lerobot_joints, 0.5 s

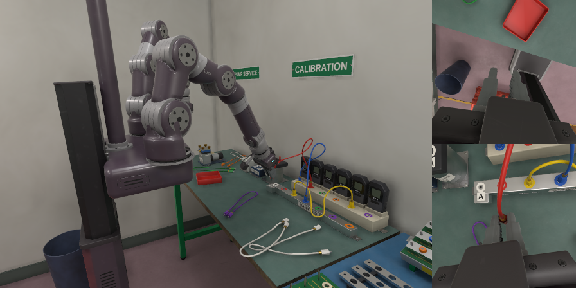R joints -19 17 85 45 -91 -1 105, 522 -21 134, 51 20 -84, 14 -98 -15, 12. L joints 42 14 8 124 0 34 -36, 292 397 304, 1 0 -100, 10 -99 0, 23. Torso joints 819. Base. Camera -95 -831 533, 40 88 -25, 90 -42 -5
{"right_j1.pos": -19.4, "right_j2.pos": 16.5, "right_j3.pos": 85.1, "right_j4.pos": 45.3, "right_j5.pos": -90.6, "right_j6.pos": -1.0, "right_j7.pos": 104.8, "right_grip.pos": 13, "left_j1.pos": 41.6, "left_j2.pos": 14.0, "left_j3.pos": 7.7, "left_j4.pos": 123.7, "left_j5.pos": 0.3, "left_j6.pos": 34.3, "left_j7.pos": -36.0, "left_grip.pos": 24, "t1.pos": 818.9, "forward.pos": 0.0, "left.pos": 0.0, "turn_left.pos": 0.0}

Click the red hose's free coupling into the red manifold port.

{"right_j1.pos": -23.2, "right_j2.pos": 46.2, "right_j3.pos": 70.8, "right_j4.pos": 24.6, "right_j5.pos": -97.1, "right_j6.pos": 8.4, "right_j7.pos": 107.7, "right_grip.pos": 0, "left_j1.pos": 41.8, "left_j2.pos": 13.6, "left_j3.pos": 7.1, "left_j4.pos": 124.2, "left_j5.pos": 0.4, "left_j6.pos": 35.0, "left_j7.pos": -36.3, "left_grip.pos": 24, "t1.pos": 815.1, "forward.pos": 0.0, "left.pos": 0.0, "turn_left.pos": 0.0}
